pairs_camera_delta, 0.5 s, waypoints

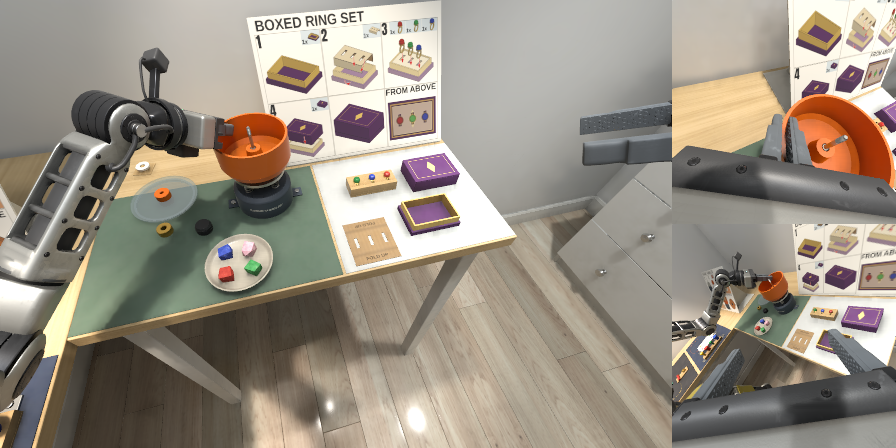R 269 -91 319, -80 -1 60, 54 -44 71, 110. L -206 -174 563, 30 -24 92, 93 27 -23, 7. Base. Camera 484, 0 -62 -78

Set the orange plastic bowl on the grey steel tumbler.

R: position x=+1 y=+0 z=+0 | L: position x=+0 y=+11 z=+14 rotation rx=-0.1 ry=+0.2 rz=-0.1 grip=-7 | base forward=+0 left=+0 turn_left=+0.0
